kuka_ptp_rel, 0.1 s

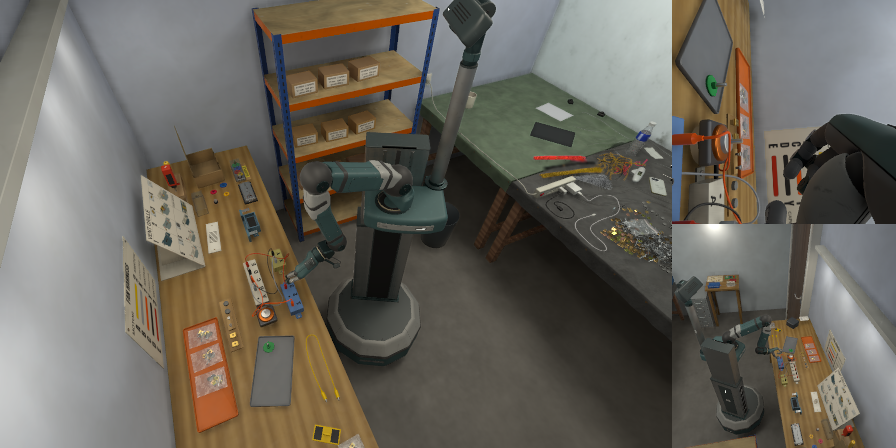R joints 58 60 138 -86 -44, 288 -384 146, -4 -72 -69, 88 -35 32, 14, tips 17 26 106, 17 68 108, 7 44 74. Torso joints 794. Base. Camera 1029 -130 1311, -66 -6 -75, -9 100 0

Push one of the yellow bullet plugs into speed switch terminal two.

PTP_REL {A1 0.08, A2 -0.55, A3 0.03, A4 1.10, A5 3.92}
GRIP(14.3)
